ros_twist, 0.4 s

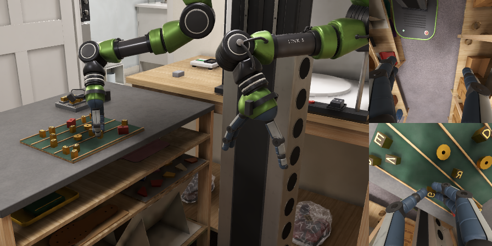R 260 -368 51, -4 -5 -100, -61 -79 6, 10, tips 0 -15 145, 12 11 146, -12 15 147. L 224 190 138, 0 0 -100, 0 100 0, 126, tips 0 75 145, 12 -74 147, -12 -74 147. Base. Camera 955 643 533, -69 -63 -36, -68 74 0

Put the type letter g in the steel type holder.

right_twist: {linear: {x: -0.047, y: -0.100, z: 0.075}, angular: {x: 0.01, y: -0.05, z: -0.48}}
right_gripper: {position: 0.000}
right_thumb: {thumb_x: 0.000, thumb_y: 0.000, thumb_z: 0.000}
right_index: {index_x: 0.000, index_y: 0.000, index_z: 0.000}
right_middle: {middle_x: 0.000, middle_y: 0.000, middle_z: 0.000}
left_twist: {linear: {x: 0.000, y: 0.000, z: 0.000}, angular: {x: 0.00, y: 0.00, z: 0.00}}
left_gripper: {position: 0.126}
left_thumb: {thumb_x: 0.000, thumb_y: 0.000, thumb_z: 0.000}
left_index: {index_x: 0.000, index_y: 0.000, index_z: 0.000}
left_middle: {middle_x: 0.000, middle_y: 0.000, middle_z: 0.000}
cmd_vel: {linear: {x: 0.000, y: 0.000}, angular: {z: 0.000}}
